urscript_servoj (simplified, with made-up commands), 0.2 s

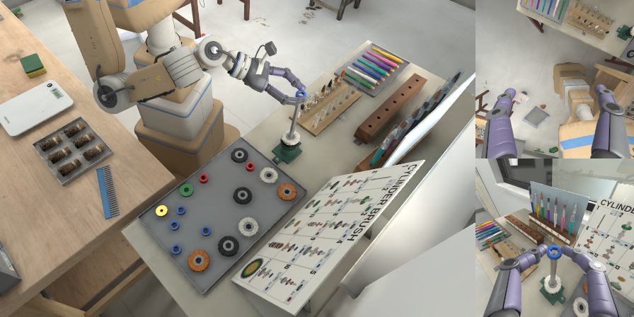R joints 20 26 -9 113 -36 -49 141, 561 -247 257, 89 23 -40, 25 -97 0, 22, tips 0 -20 146, 0 18 147. L joints 148 -1 -146 66 -78 73 -137, 421 214 479, 0 0 -100, 0 -100 0, 126, tips 0 75 146, 0 -74 147. Torso joints 575. Base. Camera 622 -822 804, -20 51 -83, 93 37 1
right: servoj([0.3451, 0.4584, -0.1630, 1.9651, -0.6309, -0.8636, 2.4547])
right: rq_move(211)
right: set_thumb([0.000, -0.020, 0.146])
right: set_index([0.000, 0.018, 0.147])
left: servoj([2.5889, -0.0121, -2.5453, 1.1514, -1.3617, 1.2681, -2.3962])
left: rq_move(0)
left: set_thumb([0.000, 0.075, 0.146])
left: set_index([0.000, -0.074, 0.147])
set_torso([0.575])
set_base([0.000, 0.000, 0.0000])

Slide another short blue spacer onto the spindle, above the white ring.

right: servoj([0.3130, 0.4542, -0.1751, 1.9421, -0.5656, -0.8298, 2.3909])
right: rq_move(242)
right: set_thumb([0.000, -0.015, 0.145])
right: set_index([0.000, 0.012, 0.144])
set_base([0.000, 0.000, 0.0002])
